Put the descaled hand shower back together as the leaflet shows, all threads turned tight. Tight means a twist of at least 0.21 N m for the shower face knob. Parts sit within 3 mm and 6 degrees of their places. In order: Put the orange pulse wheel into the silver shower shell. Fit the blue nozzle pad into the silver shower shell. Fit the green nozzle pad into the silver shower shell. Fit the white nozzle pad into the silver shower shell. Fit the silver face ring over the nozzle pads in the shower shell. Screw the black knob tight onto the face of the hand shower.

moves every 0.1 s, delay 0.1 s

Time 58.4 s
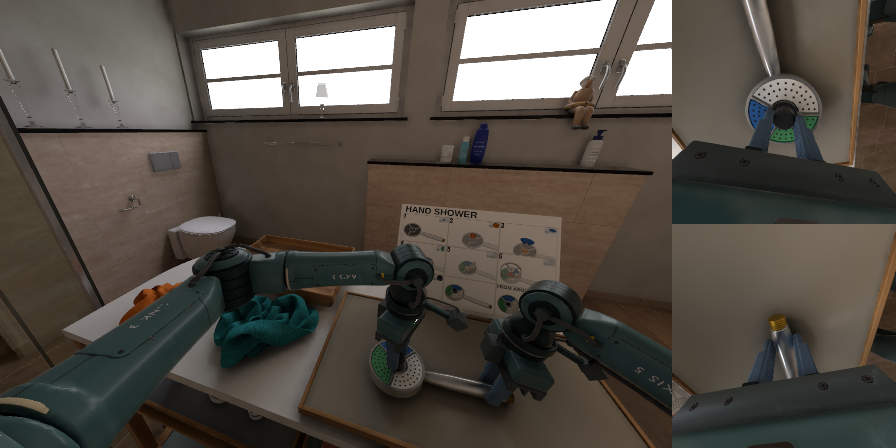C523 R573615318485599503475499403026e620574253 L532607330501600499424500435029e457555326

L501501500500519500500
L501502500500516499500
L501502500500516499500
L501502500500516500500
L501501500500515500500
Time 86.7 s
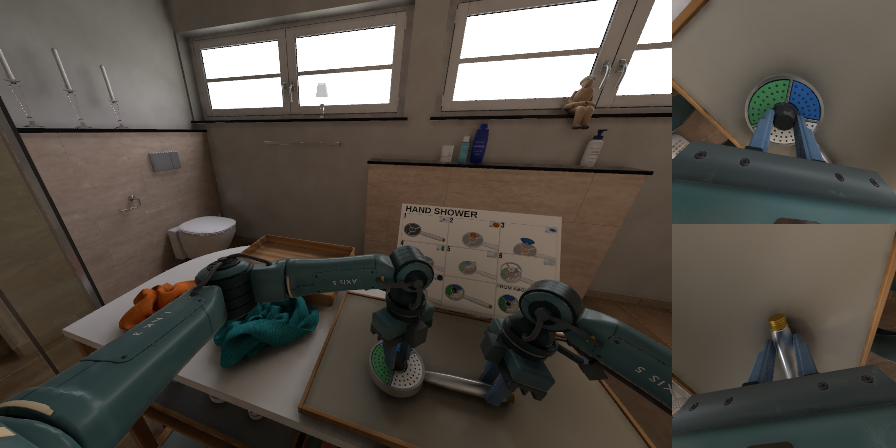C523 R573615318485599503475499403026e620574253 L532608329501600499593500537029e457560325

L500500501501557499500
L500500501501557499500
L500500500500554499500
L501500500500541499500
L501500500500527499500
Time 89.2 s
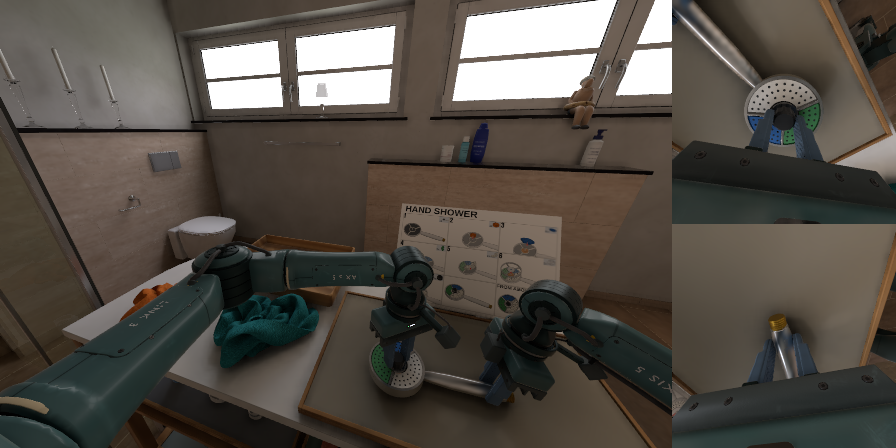C523 R573615318485599503475499403026e620574253 L532608330501600499407500464029e457554326

hold
L500500500500501500500
L500500500500503500500
L500500500500506500500
L500500500500509500500
L500500500500511500500
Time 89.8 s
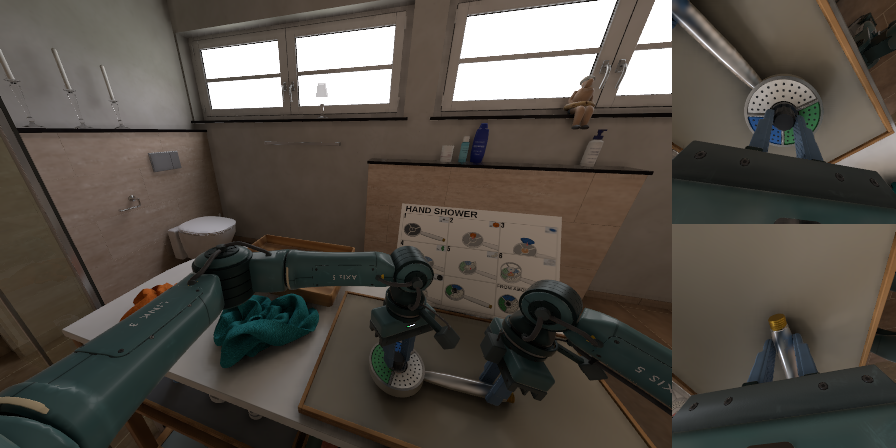C523 R573615318485599503475499403026e620574253 L532608330501600499405500468029e457554326

L500500500500510500500
L500500500500507500500
L500500500500504500500
hold
hold
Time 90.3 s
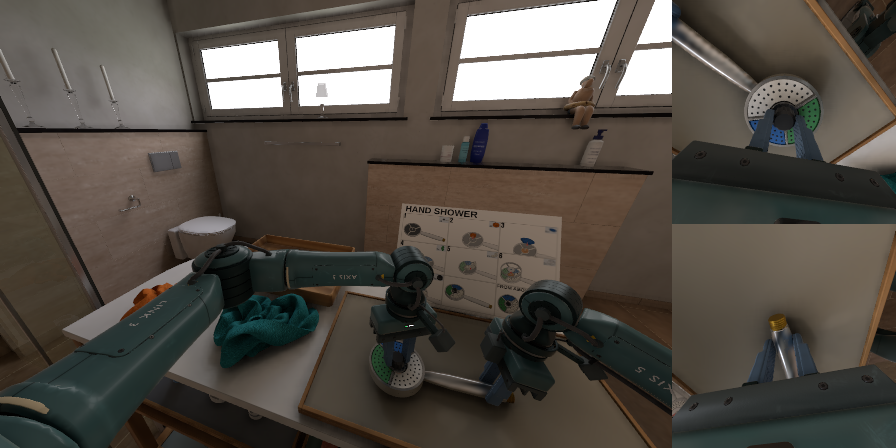C523 R573615318485599503475499403026e620574253 L532608330501600499402500480029e457554326

R500500500500500500516 L500500500500501500517
hold
hold
L500500500500501500500
hold
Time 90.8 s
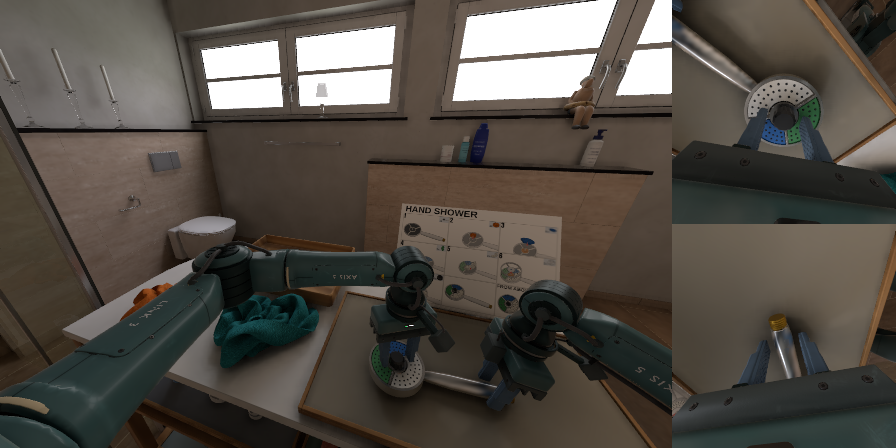C523 R573615318485599503475499403042e620574253 L532608330501600499402500481046e457554326

hold
R500493500 L500492500
R501485499 L498482501
R509475496501499499500 L487471507501500499500
R519468491502497498500 L475465514504500498500
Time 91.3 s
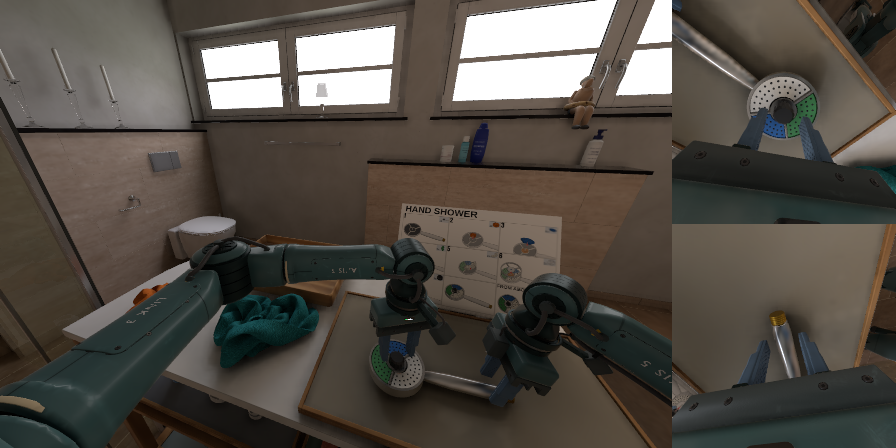C523 R575609317486599503476500403042e621571253 L530601331501600500402501481046e454551326

R531469486506491494500 L462467522509500495500
R540475483510485489500 L455473526513500493500
R544481482512481485500 L453479528516500492500
R543484483512479483500 L457483527517500491500
R539487485510479482500 L468489520513500493500
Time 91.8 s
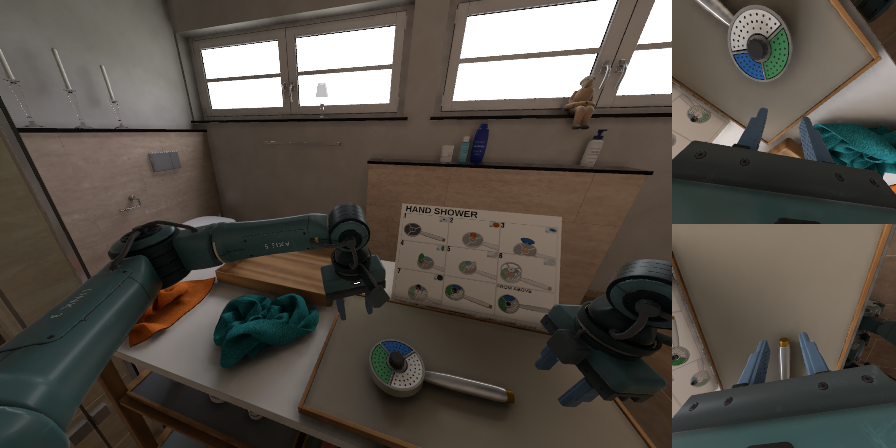C523 R593597310501598518501518402042e629564240 L509587343513597522403516483046e432545325

R534489487509481483500 L481494512508500496500
R525493491506487487500 L492497506504500498500
R515496494503492492500
R506499498502496496500
L500501500
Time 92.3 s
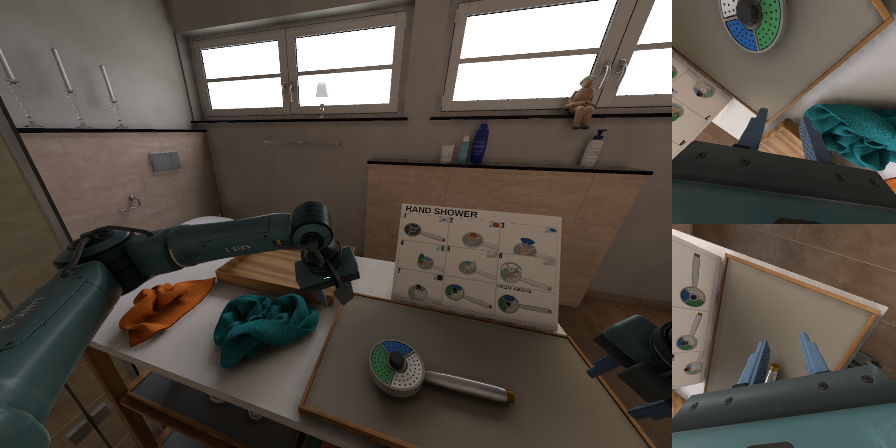C523 R607592305518593533532526409042e634558223 L502585348519593532404524486046e418545320

hold
R500500500
hold
hold
hold
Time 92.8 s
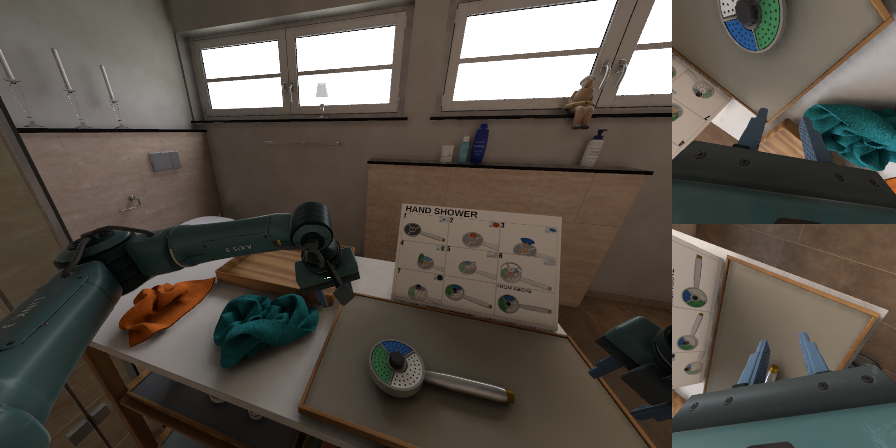C523 R607592305518593533532526409042e634558223 L502585348518593532404524486046e418545320

hold
hold
hold
hold
hold
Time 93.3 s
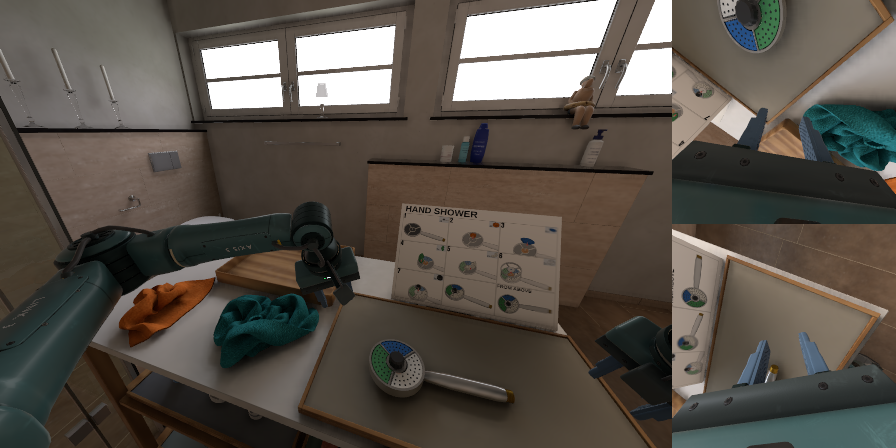C523 R607592305518593533532526409042e634558223 L502585348518593532404524486046e418545320

done
